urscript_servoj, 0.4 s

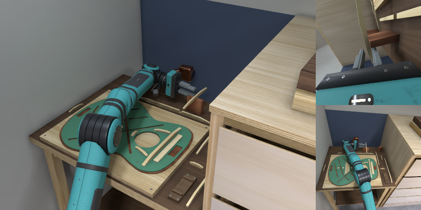R joints 2 41 62 -81 108 15, 951 -237 54, -37 -93 -7, 3 7 -100, 22. Camera -284 -397 822, 80 20 -56, 23 -97 -2
servoj([0.0311, 0.7137, 1.0792, -1.4150, 1.8878, 0.2666])
rq_move(204)

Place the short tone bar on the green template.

servoj([0.0290, 0.7099, 1.0611, -1.4219, 1.8935, 0.2443])
